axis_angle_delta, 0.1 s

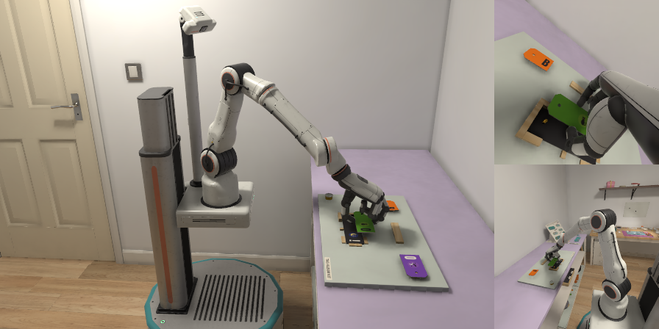R 587 -293 43, 1 -3 -100, 100 -7 2, 32, tips 22 29 162, 22 102 163, 9 64 89, -15 61 79, -31 59 72. Base. Camera 324 -1571 770, -9 92 -37, 100 8 -3

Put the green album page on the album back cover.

position: -2.9 0.6 -0.4; rotation: -0.08 0.58 0.81 1.2; gripper: 1.8; thumb: 0.0 0.5 0.0; index: 0.0 -0.3 0.0; middle: 0.0 0.0 0.0; ring: 0.0 0.0 0.0; little: 0.1 -0.1 0.1
